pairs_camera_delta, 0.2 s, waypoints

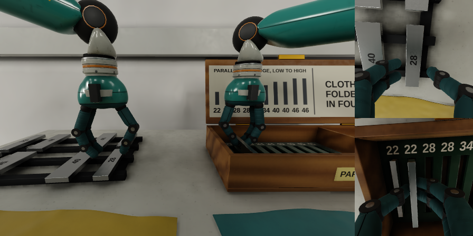R 154 54 363, -1 98 20, 100 1 1, 3, tips 0 -12 145, 12 9 147, -12 9 146. L -144 63 312, 0 98 22, 100 -2 8, 39, tips 0 29 145, 12 -27 147, -12 -28 147. Base. Head 0 12. Camera 184, 0 -98 -21

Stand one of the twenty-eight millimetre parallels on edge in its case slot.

R: position x=+0 y=+6 z=+1 rotation rx=-0.1 ry=+0.0 rz=+0.0 grip=-3 thumb thumb_x=+0 thumb_y=+30 thumb_z=-18 index index_x=+0 index_y=-26 index_z=-14 middle middle_x=+0 middle_y=-26 middle_z=-15 | L: position x=-1 y=+13 z=+2 rotation rx=+0.0 ry=+0.1 rz=-0.1 thumb thumb_x=+0 thumb_y=-1 thumb_z=+0 index index_x=+0 index_y=+0 index_z=+0 middle middle_x=+0 middle_y=+0 middle_z=+0 | base forward=+0 left=+0 turn_left=+0.0 | head pan=+0.2 tilt=+0.1
